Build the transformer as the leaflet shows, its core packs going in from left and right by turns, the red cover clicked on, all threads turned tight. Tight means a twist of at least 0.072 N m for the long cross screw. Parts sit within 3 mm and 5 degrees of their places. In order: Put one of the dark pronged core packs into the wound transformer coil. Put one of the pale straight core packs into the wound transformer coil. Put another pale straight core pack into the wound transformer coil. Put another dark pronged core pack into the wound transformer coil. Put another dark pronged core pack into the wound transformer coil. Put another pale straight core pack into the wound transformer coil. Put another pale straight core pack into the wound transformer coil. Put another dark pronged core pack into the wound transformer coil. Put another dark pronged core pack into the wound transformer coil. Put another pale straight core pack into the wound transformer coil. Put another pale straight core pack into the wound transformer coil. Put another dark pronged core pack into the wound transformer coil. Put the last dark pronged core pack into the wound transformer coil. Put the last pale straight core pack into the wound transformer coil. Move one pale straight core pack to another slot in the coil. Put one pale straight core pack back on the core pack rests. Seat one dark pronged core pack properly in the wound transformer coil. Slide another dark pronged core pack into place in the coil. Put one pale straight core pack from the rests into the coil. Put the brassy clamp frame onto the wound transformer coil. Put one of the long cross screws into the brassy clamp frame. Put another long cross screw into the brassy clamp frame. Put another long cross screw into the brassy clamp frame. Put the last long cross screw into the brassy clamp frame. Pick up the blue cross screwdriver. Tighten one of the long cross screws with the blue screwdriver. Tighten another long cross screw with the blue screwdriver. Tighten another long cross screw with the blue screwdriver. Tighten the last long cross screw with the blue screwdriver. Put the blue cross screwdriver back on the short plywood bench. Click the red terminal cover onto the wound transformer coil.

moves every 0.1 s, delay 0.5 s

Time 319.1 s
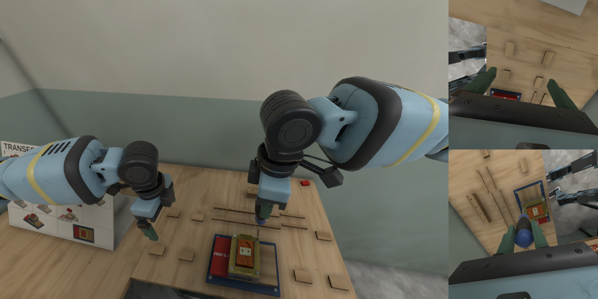C537 R524580302500600500484500401032e600530292 L458609311500600500516500599106e386549284 E500538

R501499500499442500500e501507501
R501500500499441500500
R500500500500443501500e501506500
R501500500500442501500
R501499500500443500500
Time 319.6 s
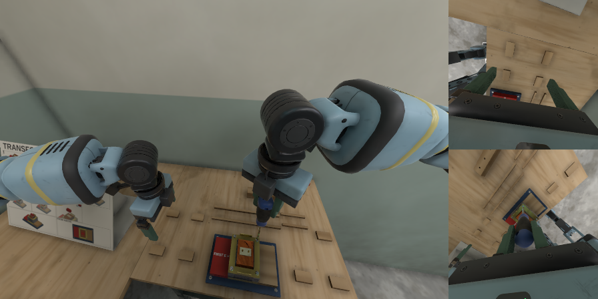C537 R524579301500600500580500440032e600534293 L458609311500600500516500599106e386549284 E500538

R501500500499443500500e499506501
R500501501499446500500
R500504501500466500500
R500507500500487500500
R500505500
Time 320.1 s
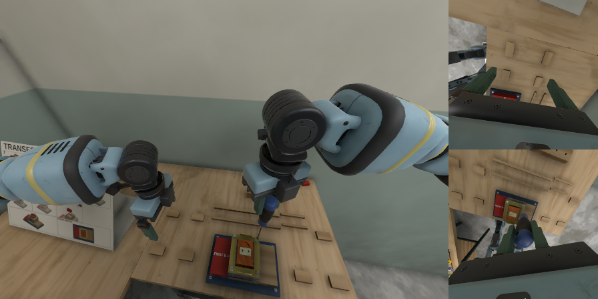C537 R525580302500600500590500543032e600538294 L458609311500600500516500599106e386549284 E500538

R500502500
hold
hold
R500502500500523500500
R500502499500545500500e501494499
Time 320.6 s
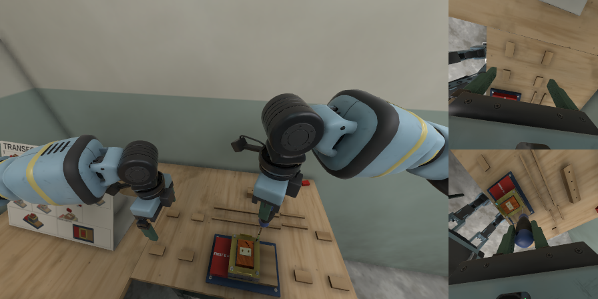C537 R525581302500600500547500588032e600542294 L458609311500600500516500599106e386549284 E500538

R500502499500553500500
R500502499500554500500
R499502500500555500500
R499502500500555499500e499493500
R499502500500555499500
R499502500500555500500
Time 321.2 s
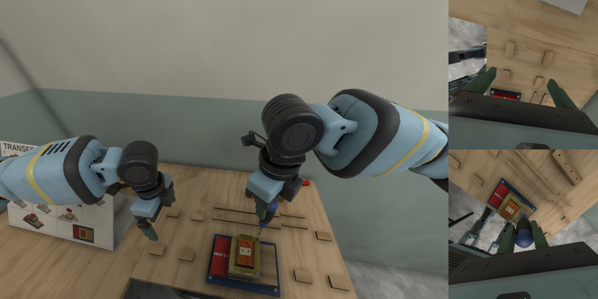C537 R525581302500600500579500562032e600540294 L458609311500600500516500599106e386549284 E500538

R500502500500555500500e500494499
R499502500500555500500
R499502500500555500500
R499502500500554500500e500493499
R500502501500555500500
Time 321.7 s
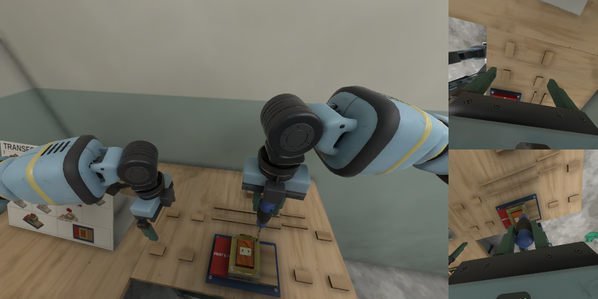C537 R524581302500600500594500466032e600537294 L458609311500600500516500599106e386549284 E500538

R500502501500554500500
R500502500500554500500e500495499
R500502500500550500500
R500502500500531500500
R500502500500509500500
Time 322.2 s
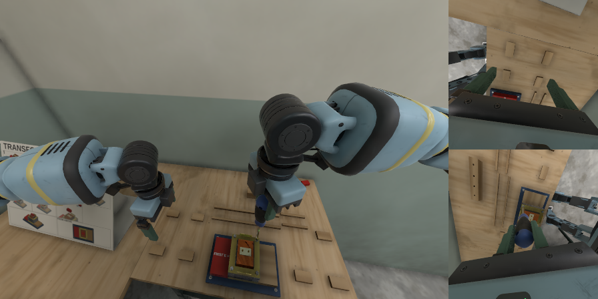C537 R524581302500600500521500402032e600534293 L458609311500600500516500599106e386549284 E500538

R500498500500502500500
R500495500500500500500
R500494500499481500500e501496499
R500497499499459500500
R500500499500449501500
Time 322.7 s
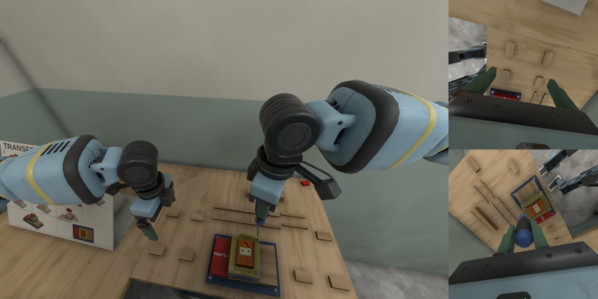C537 R524581302500600500448501415032e600531293 L458609311500600500516500599106e386549284 E500538

R500501499500446501500
R500500500500447500500e500505501
R500500499500447499500
R500499499499447500500
R500500499499447500500
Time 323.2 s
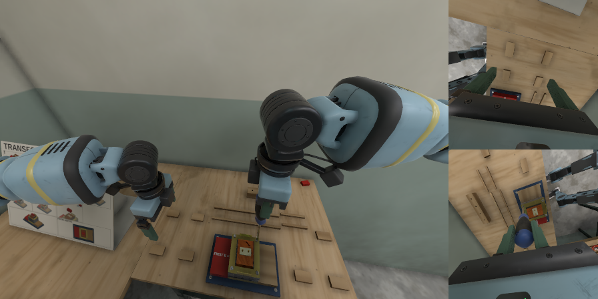C537 R524580302500600500485500401032e600531293 L458609311500600500516500599106e386549284 E500538

R501500500500446500500e499505501
R501500500500447500500
R501500500499447500500
R501500500499447500500e501505500
R501500501500447501500
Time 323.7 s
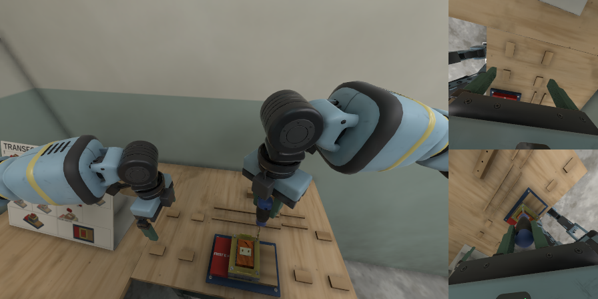C537 R524580301500600500576500435032e600535293 L458609311500600500516500599106e386549284 E500538

R501500501500446501500
R501500500499446500500
R500500500499450500500e499503501
R500504500500469500500
R500507500
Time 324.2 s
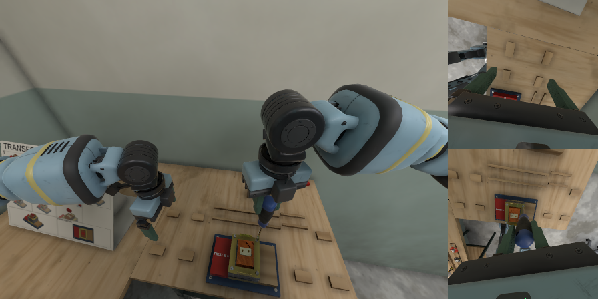C537 R525580302500600500596500529032e600539294 L458609311500600500516500599106e386549284 E500538

R500505500
hold
hold
R500502500500519500500
R500502500500537500500
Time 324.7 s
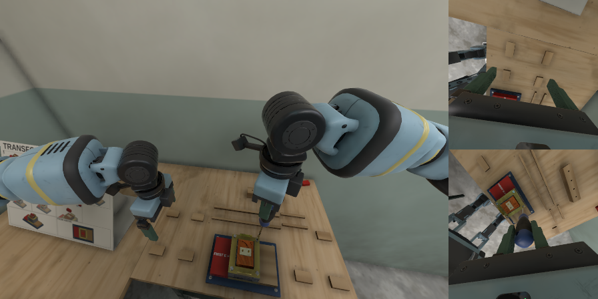C537 R525581301500600500547500588032e600541294 L458609311500600500516500599106e386549284 E500538

R500502500500545500500
R499502499500546500500e501494499
R499502499500545499500
R499502499500546500500
R500502500500545500500
R500502500500542500500
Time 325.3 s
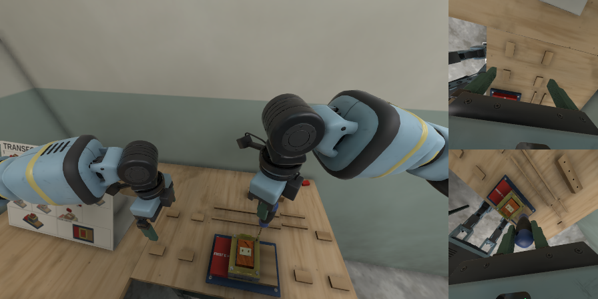C537 R525581302500600500569500573032e600542294 L458609311500600500516500599106e386549284 E500538

R500502500500527500500
hold
hold
R500502500499501500500
hold
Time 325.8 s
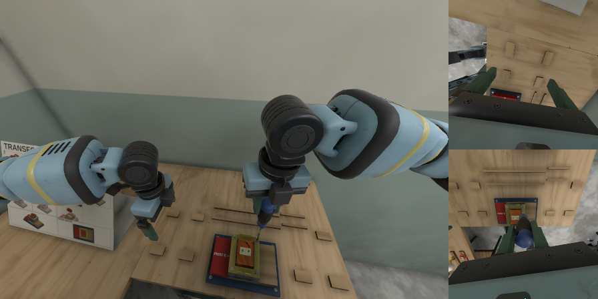C537 R525582301500600501600500497032e600540294 L458610311500600500516500599106e386549284 E500538

R500502500499504500500
R500502500500524500500e499496500
R499502500500545500500
R499502500500554500500e500493499
R499502500500556500500
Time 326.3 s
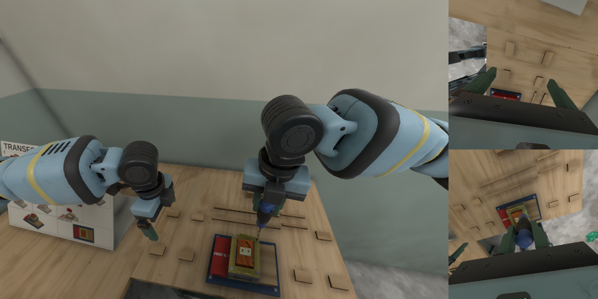C537 R525582302500600501597500474032e600539294 L458609311500600500516500599106e386549284 E500538

R500502501500556500500
R500502501500552500500
R500502500500534500500e501494499
R500502500
hold
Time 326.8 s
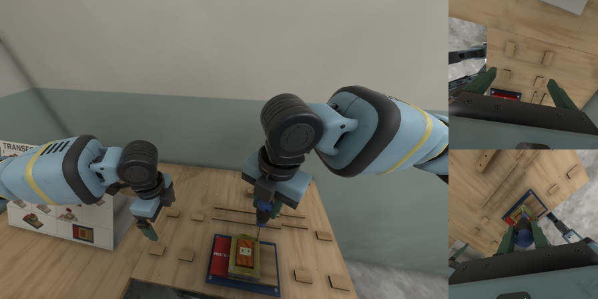C537 R524581302500600501569500428032e600537294 L458609311500600500516500599106e386549284 E500538

hold
R500502500500524500500
R500502501500547500500
R500502501500555500500
R501502501500555500500e501493498
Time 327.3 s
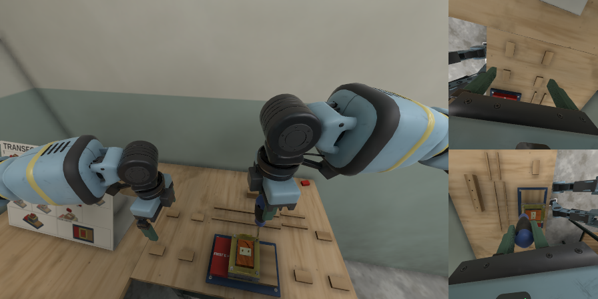C537 R524581302500600501505501400032e600534293 L458609311500600500516500599106e386549284 E500538

R501502500500555500500
R501502500500553500500
R500502500500534500500
hold
hold
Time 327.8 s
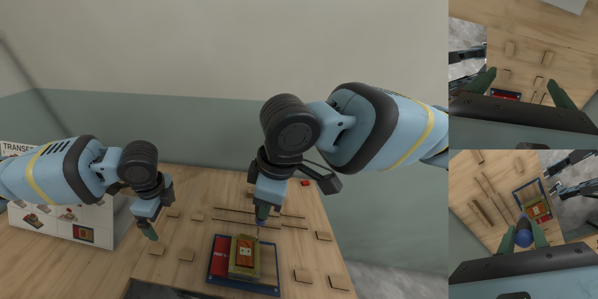C537 R524581302500600500452500412032e600533293 L458609311500600500516500599106e386549284 E500538

R500502500500501500500
hold
hold
R501502500500523500500e500496499
R501502500500546500500
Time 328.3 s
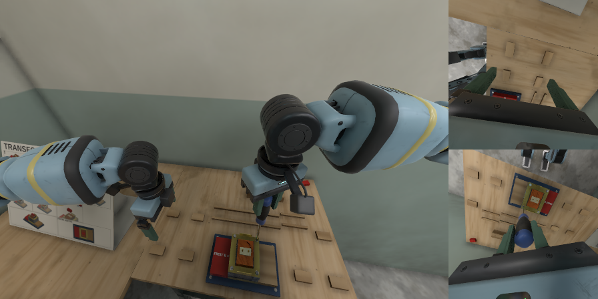C537 R524582302500600500407500464032e600531292 L458610311500600500516500599106e386549284 E500538

R501502500500555500500
R501502500500556500500e502491497
R501502500500556500500
R501502500500554500490
R501502500500536500490
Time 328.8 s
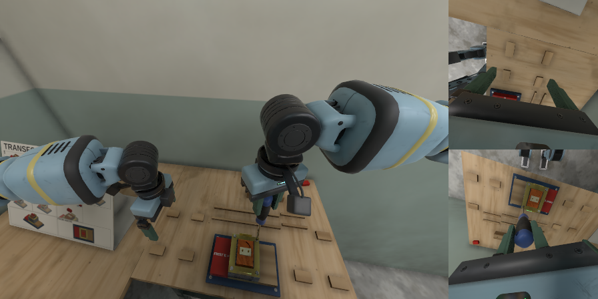C537 R524581302500600500403500478032e600530292 L458609311500600500516500599106e386549284 E500538

R500502500500513500490
R500502500500503500490
R500502500500501500490
R501502500500501500490
hold
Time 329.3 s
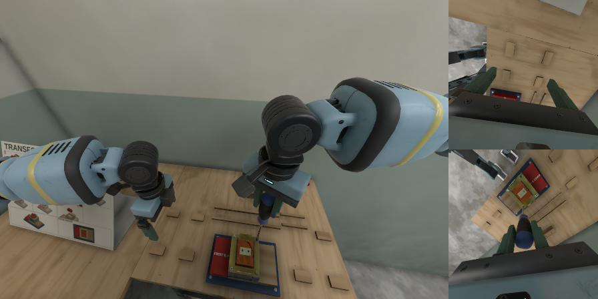C537 R525582302500600500429500570031e601526291 L458610312500600500516500599106e386550284 E500538

hold
hold
R500502500500498499500
R500501501500496499500
R500498501499498500500
R500495500500497500500
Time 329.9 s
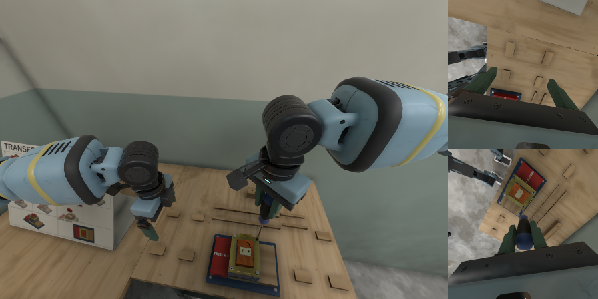C537 R525582302500600500437499578029e601526291 L458610311500600500516500599106e386550284 E500538

R500494500500477500500e500499500
R499497500500454500500e499502501
R499499500499445500500
R499499500499443500500
R500501500499443500500
R500500500500443500500e499507502
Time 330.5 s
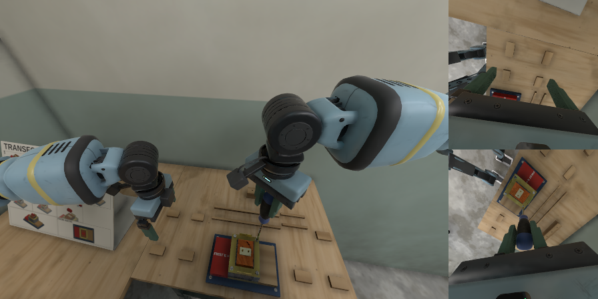C537 R525581302500600500434500575029e601526291 L458610311500600500516500599106e386549284 E500538

R499500500500442500500
R499500499499442500500
R499500499499442500500e501505501
R500500500500442501500
R500500500500442500500
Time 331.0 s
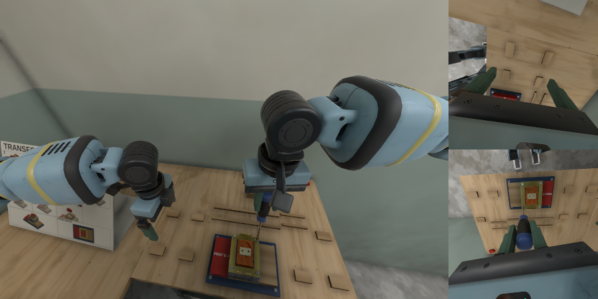C537 R525580302500600500403500477029e600530292 L458609311500600500516500599106e386549284 E500538

R500500499500443500500
R500500499499443500500e501506501
R501500499499442500500
R500500499500442500500
R500499500500441500500e500506501
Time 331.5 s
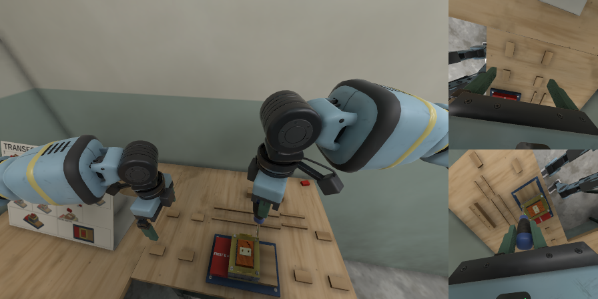C537 R524580302500600500466500406029e600533293 L458609311500600500516500599106e386549284 E500538

R501500500500441500500
R500500500499442500500
R500500500499443500500e500505501
R501499500499443501500
R501500500500443501500
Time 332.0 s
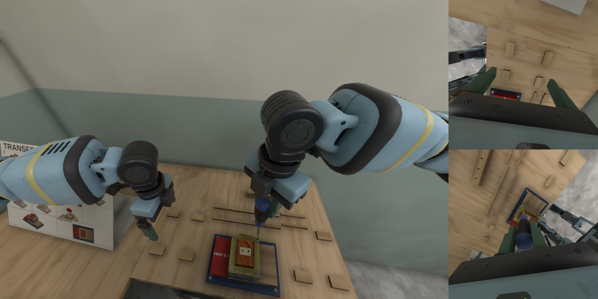C537 R524580302500600500567500426029e600537294 L458609311500600500516500599106e386549284 E500538

R501501500500446500500e500505500
R500504500500466500500
R500507500500488500500
R500506500
hold
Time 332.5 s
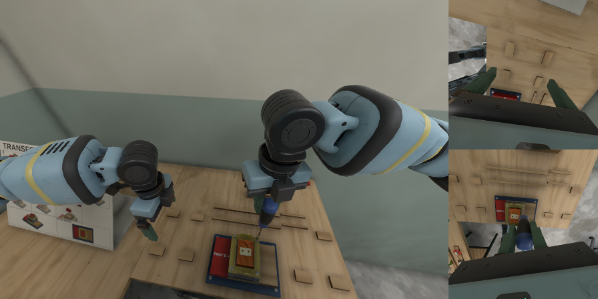C537 R525580301500600500597500525029e600540294 L458609311500600500516500599106e386549284 E500538

hold
R500502500500523500500
R500502500500547500500
R500502500500556500500e502494499
R500502500500557500500
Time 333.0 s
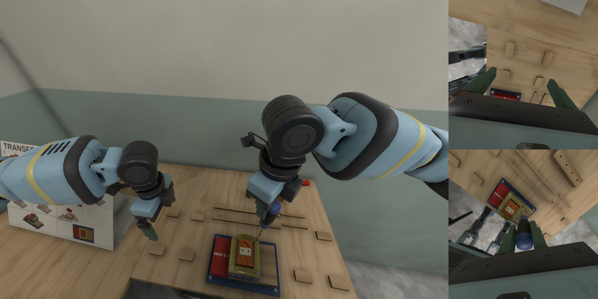C537 R525582302500600500571500570029e600543294 L458609311500600500516500599106e386549284 E500538

R499502499500558499490
R499502499500554499490
R500502500500534500490
R500500500500513500483
hold
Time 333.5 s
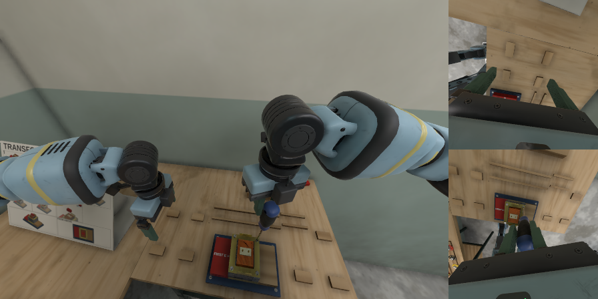C537 R525582302499600501599500515028e600542294 L458609311500600500516500599106e386549284 E500538

hold
R500500500500500500540
R500500500500500500540
R500500500500500500540
R500500500500500500540
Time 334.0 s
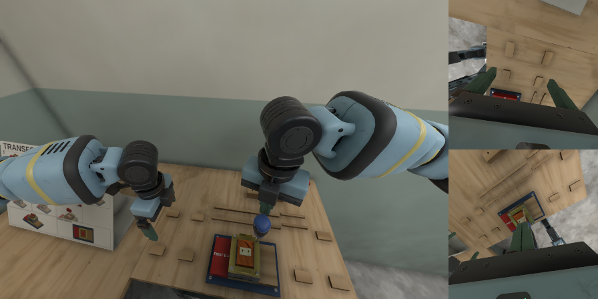C537 R524582301500600500589500454000e600541294 L458609311500600500516500599106e386549284 E500538

R500500500500500500528
hold
hold
hold
hold
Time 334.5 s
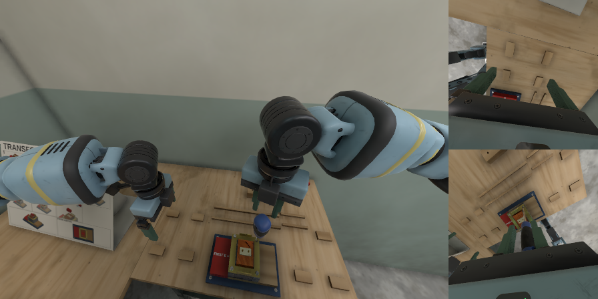C537 R524582301500600500589500454039e600540294 L458609311500600500516500599106e386549284 E500538

hold
R498500495504500498500
R495499491508499497500
R493499487510496496500
R493501486510492494500e485484505
R494503486509488493500e484478504
R495502488507482493500e486483503
R496501492503471492500e489490502
